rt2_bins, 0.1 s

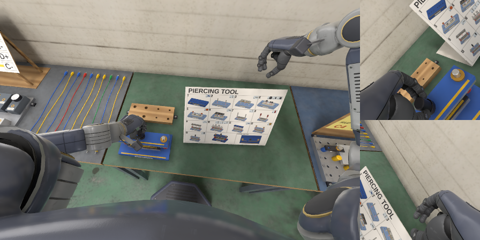R 513 -219 394, 0 0 -100, 87 50 0, 17, tips 15 31 125, 23 63 125, 6 63 125, -10 40 66, -21 39 60. L 329 215 158, 0 0 -100, -97 25 0, 18, tips 16 -29 124, 24 -62 125, 6 -61 126, -10 -40 59, -21 -40 54. Base. Head 8 62. Camera 97 9 765, 46 7 -88, 14 -99 0

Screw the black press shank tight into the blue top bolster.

0 128 128 128 128 128 128 209 128 128 128 128 128 128 128 128 128 128 128 128 128 128 128 128 128 128 128 128 132 244 129 131 129 128 126 129 128 126 129 128 128 129 128 128 128 128 128 128 128 128
